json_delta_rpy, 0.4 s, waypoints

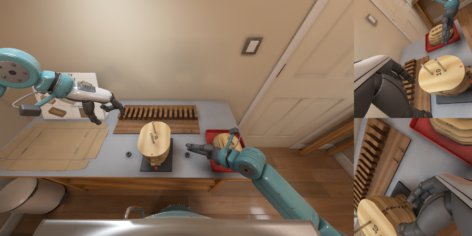R 366 -55 166, 31 95 -10, 33 -21 -92, 42, tips 15 18 125, 24 75 125, 6 75 125. L 403 234 312, 0 0 -100, -50 87 0, 43, tips 16 -7 125, 15 -87 126, 6 -43 74. Base. Head 0 49. Camera 127 0 622, 66 0 -75, 0 -100 0

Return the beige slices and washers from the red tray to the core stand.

{"right": {"position": {"x": 1.5, "y": -6.3, "z": 3.5}, "rotation": {"roll": -3.2, "pitch": -2.0, "yaw": 2.7}, "thumb": {"thumb_x": 0.1, "thumb_y": -0.2, "thumb_z": 0.0}, "index": {"index_x": 0.0, "index_y": -0.5, "index_z": 0.0}, "middle": {"middle_x": -0.1, "middle_y": -0.3, "middle_z": 0.0}}, "left": {"position": {"x": -0.1, "y": 0.2, "z": 0.0}, "thumb": {"thumb_x": 0.0, "thumb_y": -0.1, "thumb_z": 0.0}, "index": {"index_x": 0.0, "index_y": -0.2, "index_z": 0.0}, "middle": {"middle_x": 0.0, "middle_y": 0.0, "middle_z": 0.1}}, "base": {"forward": 0.2, "left": 0.0, "turn_left": 0.0}}
